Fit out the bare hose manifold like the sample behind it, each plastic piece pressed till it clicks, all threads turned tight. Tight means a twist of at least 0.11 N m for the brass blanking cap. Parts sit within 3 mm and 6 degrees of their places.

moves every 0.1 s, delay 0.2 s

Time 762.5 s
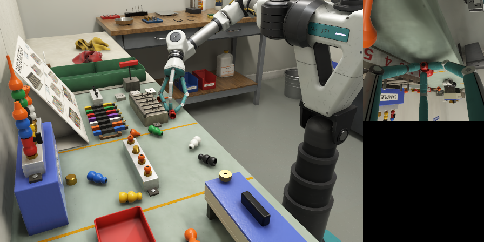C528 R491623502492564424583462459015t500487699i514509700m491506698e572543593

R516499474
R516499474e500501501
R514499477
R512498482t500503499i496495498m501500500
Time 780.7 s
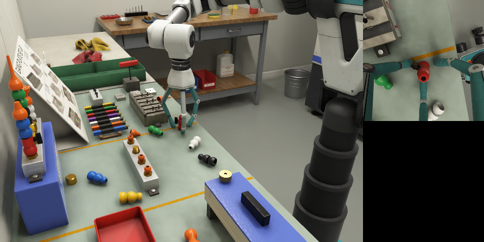C528 R499625474500600500592500461044t500472699i525515700m475514700e520534557

R501499501500457500500
R501499501500451500500
R501499501500449500500e502494503
R501499502500448500500
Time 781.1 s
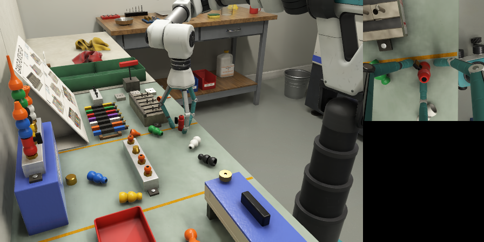C528 R499625474500600500600500490044t500472699i525515700m475514700e521533558

R501498502500448500500
R501498502500451500500
R501496501500464500500
R501493500t500502500i497498500m503499500
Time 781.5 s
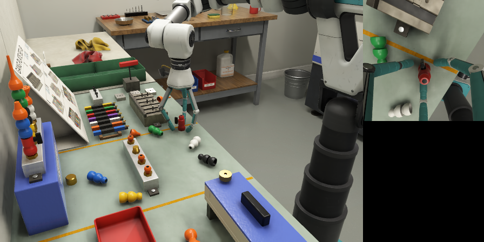C528 R499625475500600500590500544044t500472699i525515700m475514700e521532558

R501493500500490500500t500508500i492495500m508496500
Rt500512500i489494500m511494500
Rt500512500i489494500m511494500
Rt500511500i490494500m510494500
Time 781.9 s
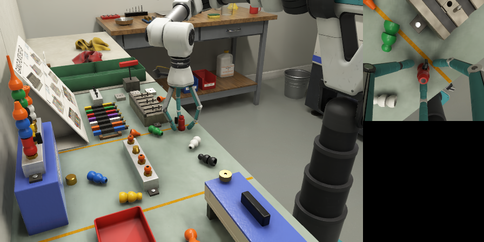C528 R499624475500600500576500564033t500477699i520512700m480511700e521532559

Rt500506498i491495497m508495497
R502498499500501501500t500506498i491495496m509494496
R501491497500505501500t500506497i491495495m509494495
R500483493500512500500i491494496m510494496
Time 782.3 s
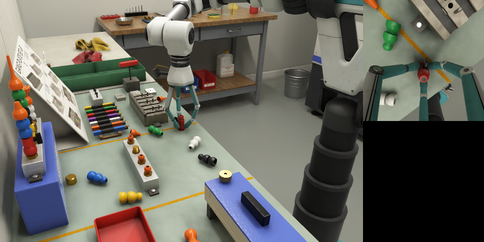C528 R499623475500600500576500565017t500485700i512507700m487508700e521532559

R496476479500526500500t500508497i489494496m511494496
R492474463500540500500t500509497i488493495m513493495
R487474446500551500500t500510496i487492494m514492494
R484475435500556500500t500511496i485491494m515491493e459516447
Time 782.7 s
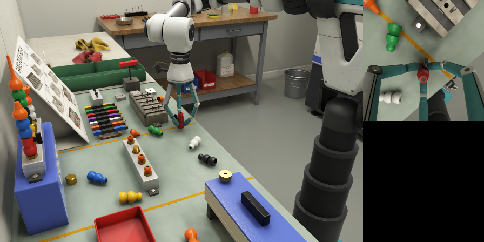C528 R498619472500600500585500552016t500486699i512507699m488507699e518533555

R482477429500557500500t500512496i484491494m517490493
R482479427500557500500t500513496i483490493m518489493
R482481425500556501500t500514495i481489492m519489492
R482482425500556501500t500515495i480488491m520488491
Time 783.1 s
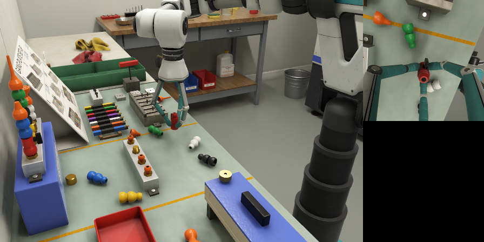C528 R493612453500600500600500497015t500486698i512507699m488507699e505538537

R482484425500556501500t500516494i479488490m521487490
R481485425500557501500t500517494i477487490m523486490
R482488426499558501500t500518494i476486490m524485489
R483491430499558501500t500518493i475485488m525485488
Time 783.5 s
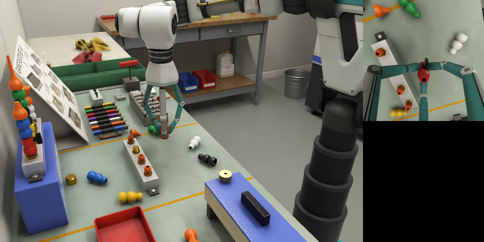C528 R486607430500600501581500442014t500486698i512507699m488507699e495542514

R486496442499553501500t500519493i474485488m527484487e493502445
R490500456500545501500t500521492i473484487m528484486
R494504473500533501500i472483486m529483485
R497506485499522501500
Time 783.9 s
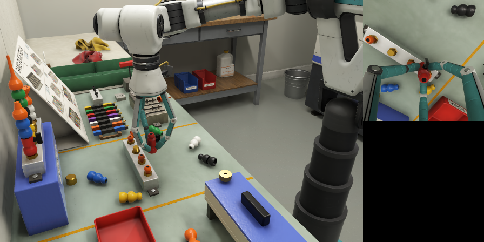C528 R480604409500600501535500406014t500487698i511507699m488507699e492543495

R500505494499512501500
hold
hold
hold
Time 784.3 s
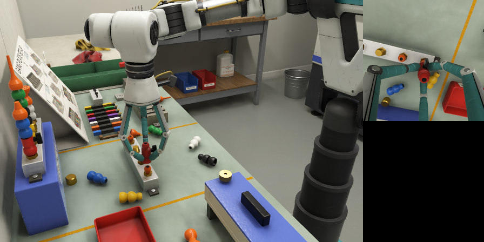C528 R479606404500600500511500401014t500487698i511507699m489507699e492544492

R501499499
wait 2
R504501499499499499500
R506503498498498499500
R506507499497498499500
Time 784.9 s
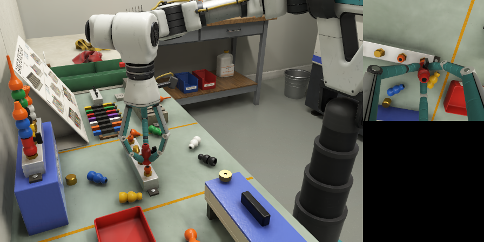C528 R479607404499600500510500401014t500487698i511507699m489507699e492544492

R504510499498498499500
R502512500
R501513500
R501513499
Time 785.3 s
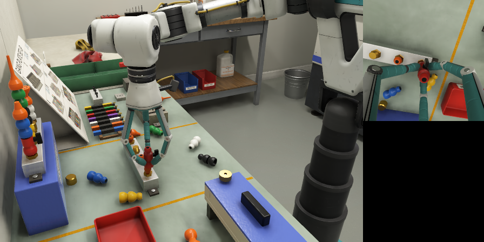C528 R480610404501600498512498401014t500487698i511507699m489507699e492546493

R502513499
R503514499
R504512498
R504514499
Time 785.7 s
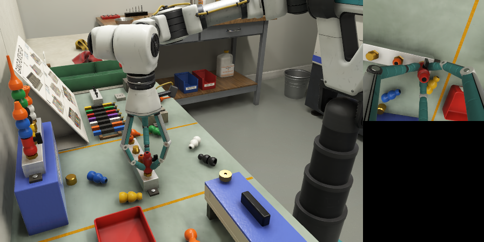C528 R479613404501600497512497401014t500486698i511506698m488506698e493547493

R504515499
R503515499
hold
hold
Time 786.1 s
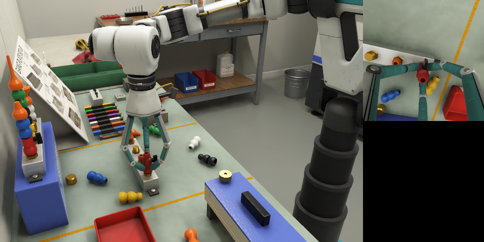C528 R479613404500600497512497401014t500485698i510506698m488505698e493547493

R504508499
R504503499
R504499499
R504497499
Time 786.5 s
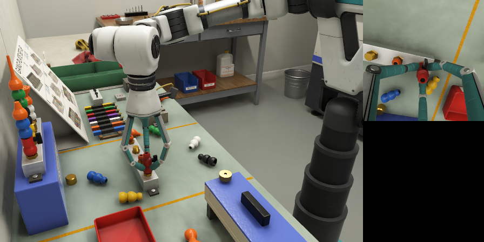C528 R479613404500600497512497401014t500485698i510505698m488505698e493547493

R504496499
hold
hold
hold
